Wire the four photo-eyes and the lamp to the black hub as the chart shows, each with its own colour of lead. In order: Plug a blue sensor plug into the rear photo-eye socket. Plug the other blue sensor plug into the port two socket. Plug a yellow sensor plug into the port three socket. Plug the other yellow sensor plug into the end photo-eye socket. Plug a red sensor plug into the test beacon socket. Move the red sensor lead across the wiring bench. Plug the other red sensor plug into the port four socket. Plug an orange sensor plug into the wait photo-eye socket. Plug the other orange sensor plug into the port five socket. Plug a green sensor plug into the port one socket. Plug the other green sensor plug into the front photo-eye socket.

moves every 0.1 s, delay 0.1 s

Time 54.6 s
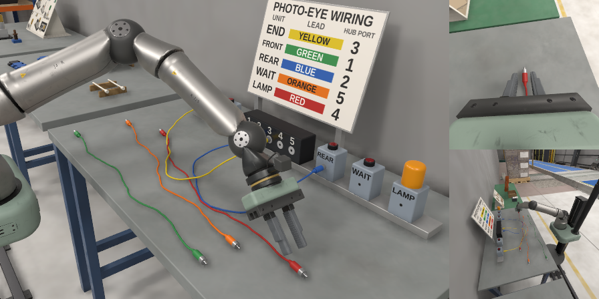C525 R536629410537573442416500446027e448547492

hold
R500500500
R501501500
R501505498500501500500
R502510496500502500500
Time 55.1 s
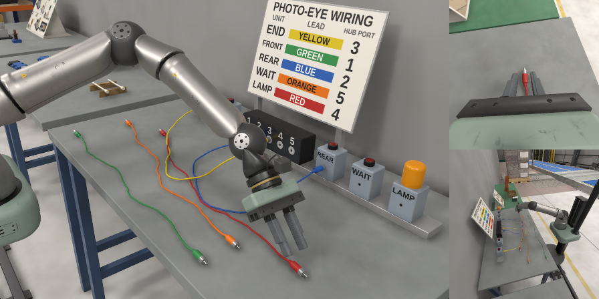C525 R537630410538572442416500446027e448548492

R504514494500502500500
R505515493500502500500
R504514494
R503510497500501500500
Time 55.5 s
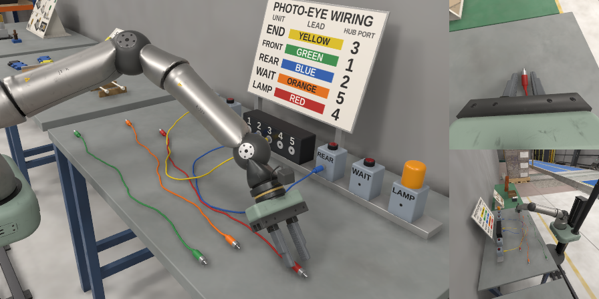C525 R538635408536572441414500448027e451554491

R501505498
hold
hold
R500500500500500500473
